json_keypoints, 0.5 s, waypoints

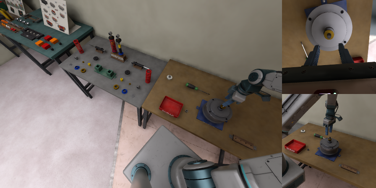R 541 27 197, -1 1 -100, -99 -14 0, 46. Base. Head 44 60. Camera -28 196 791, 36 34 -87, 69 -72 0
{"arm": {"points": [541.3, 25.9, 316.9, 573.4, 31.6, 196.7, 507.9, 22.4, 197.0]}, "base": [0.0, 0.0, 0.000], "head": [0.761, 1.047]}

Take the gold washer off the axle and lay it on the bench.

{"arm": {"points": [534.1, -14.4, 316.9, 566.6, -11.1, 196.8, 500.6, -15.3, 197.0]}, "base": [7.3, 0.2, 0.058]}
